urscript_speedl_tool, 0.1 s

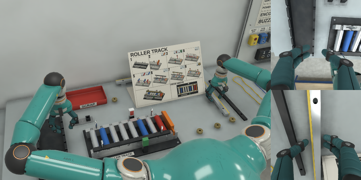R 446 974 1172, 0 100 0, -96 0 -27, 39, tips 0 -29 145, 12 28 146, -12 28 146. L -289 830 801, 0 100 0, 95 0 31, 31, tips 0 25 145, 12 -24 147, -12 -24 147. Base. Camera 1003, 0 62 78, 100 0 0

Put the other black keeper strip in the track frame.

speedl(in_tool([0.000, -0.001, -0.045, 0.00, 0.00, 0.00]), a=5) # right
rq_move(175) # right
set_thumb([0.000, 0.000, 0.000]) # right
set_index([0.000, 0.000, 0.000]) # right
set_middle([0.000, 0.000, 0.000]) # right
speedl(in_tool([0.000, 0.000, 0.000, 0.00, 0.00, 0.00]), a=5) # left
rq_move(191) # left
set_thumb([0.000, 0.000, 0.000]) # left
set_index([0.000, 0.000, 0.000]) # left
set_middle([0.000, 0.000, 0.000]) # left
set_base([0.000, 0.000, 0.00])
